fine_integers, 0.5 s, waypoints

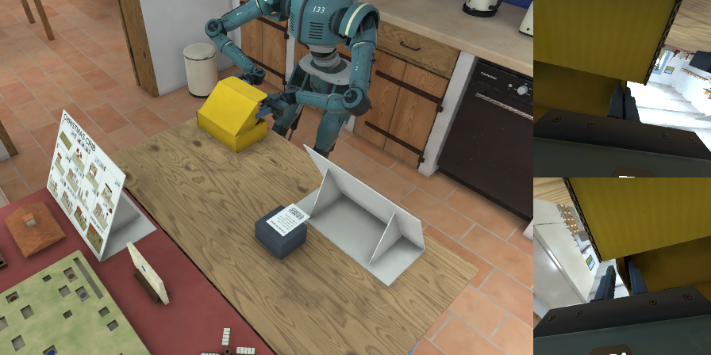R 494 -122 916, 100 -3 3, 3 100 3, 24. L 497 101 917, 100 1 3, -1 100 -2, 2. Base. Camera 1384 1036 1816, -51 -51 -69, -71 71 0
49403,-12189,91579,481,15442,49,2417,49748,10144,91675,-242,15398,-14,217,0,0,0

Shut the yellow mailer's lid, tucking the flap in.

47311,-12851,92439,-52,15194,280,2418,49891,10409,91300,-329,15584,177,26,8,16,1
